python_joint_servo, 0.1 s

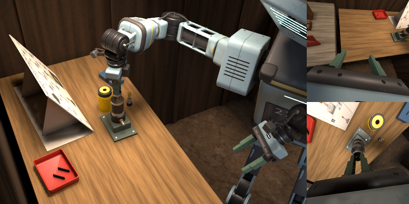R joints -49 66 88 108 -92 104 -115, 250 -633 198, 0 0 -100, -95 -32 0, 16. L joints 136 5 -102 130 50 -62 -88, 343 -126 226, 45 -55 -70, -78 -63 -1, 68. Torso joints 413. Base. Camera 1080 -53 1078, -65 -34 -68, -49 87 4
right.servo_j([-0.848, 1.149, 1.539, 1.878, -1.613, 1.808, -2.010])
right.gripper.move(0.016)
left.servo_j([2.382, 0.081, -1.780, 2.278, 0.872, -1.090, -1.537])
left.gripper.move(0.068)
torso.move(0.413)
base.move(0.000, 0.000, 0.000)

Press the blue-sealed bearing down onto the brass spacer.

right.servo_j([-0.863, 1.141, 1.493, 1.875, -1.625, 1.754, -2.018])
left.servo_j([2.380, 0.077, -1.782, 2.272, 0.872, -1.087, -1.539])
